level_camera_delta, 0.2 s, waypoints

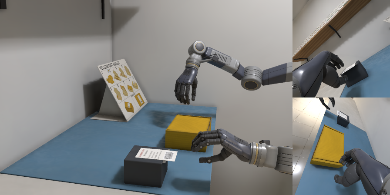R 198 297 1344, 9 99 4, -58 9 -81, 40, tips 15 19 124, 21 74 125, 4 74 126, -12 75 122, -27 77 109. L 158 342 843, -84 51 19, 50 86 -11, 30, tips 15 -24 124, 21 -69 126, 4 -70 125, -13 -70 122, -27 -72 109. Base. Camera 1253, 0 21 98, 100 -1 0

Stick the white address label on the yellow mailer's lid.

R501500500500500500501t500500500i500500500m499500500r500500500l500500500 L480510505505500523500t500500500i500500500l500501500 B500500500
